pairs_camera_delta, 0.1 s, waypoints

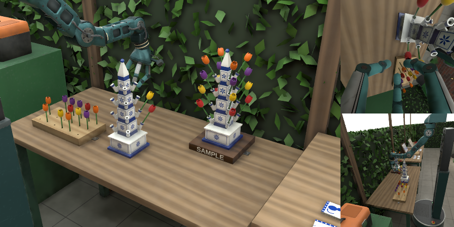R -154 -128 1615, -31 93 21, -80 -13 -58, 34, tips 0 -25 152, 22 13 152, -22 12 152. Base. Camera 836, -1 -89 -45

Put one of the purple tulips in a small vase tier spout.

position x=-50 y=+0 z=+45 rotation rx=+3.6 ry=-3.9 rz=-6.1 grip=+1 thumb thumb_x=+0 thumb_y=+1 thumb_z=+0 index index_x=+0 index_y=-1 index_z=+0 middle middle_x=+0 middle_y=+0 middle_z=+0 | base forward=+0 left=+0 turn_left=+0.0
